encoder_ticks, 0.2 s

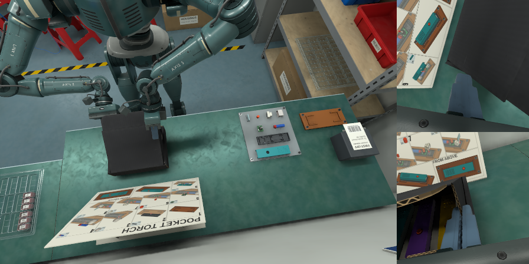R joints 55 42 -108 126 -26 -89 107, 428 -133 97, 93 0 -36, -1 -100 -3, 2. L joints 108 28 -122 114 65 -55 11, 483 72 168, 46 -12 -88, -89 -10 -45, 0. Torso joints 431. Base. Camera 738 203 819, -35 4 -94, 14 99 -1
2672,2521,817,3481,1754,1030,3264,2,3282,2363,665,3344,2784,1422,2171,0,431,0,0,2048

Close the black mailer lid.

2671,2521,817,3481,1752,1030,3267,0,3281,2320,655,3263,2891,1471,1900,0,430,0,0,2048
